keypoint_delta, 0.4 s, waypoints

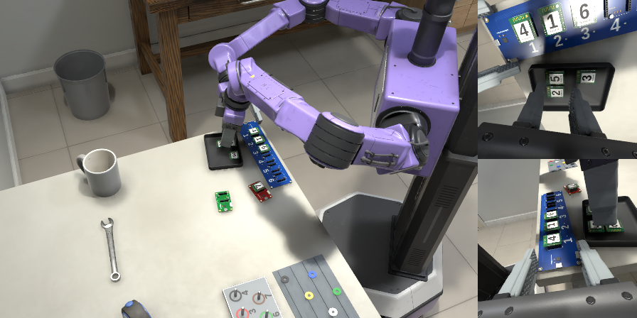R 37 1015 1053, 33 40 -85, -93 0 -36, 59. L -17 990 973, -19 98 3, -7 1 -100, 36. Camera 1033, 1 74 67, 100 -1 0

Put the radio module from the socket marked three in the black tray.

R500500500491500496509500504 L545497482485501526522499517
